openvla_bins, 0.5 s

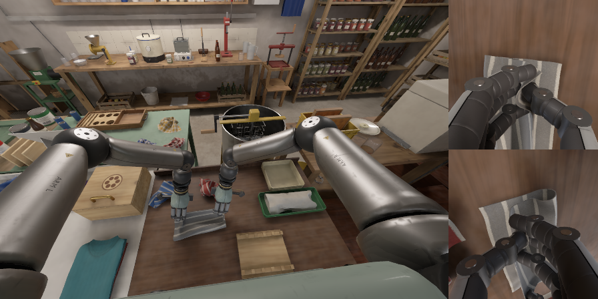R -24 293 719, -19 90 40, 10 42 -90, 0, tips 0 -5 144, 23 -5 144, 0 8 149, -23 -3 144. L -210 310 699, -17 90 40, -10 -42 90, 0, tips 0 8 145, 23 4 144, 0 -9 150, -23 4 144. Base. Camera 780, 0 -69 -73

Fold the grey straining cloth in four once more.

134 132 144 127 128 128 0 128 128 128 128 128 128 128 128 128 128 128 128 134 131 144 126 128 128 0 128 128 128 128 128 128 128 128 128 128 128 128 128 128 128
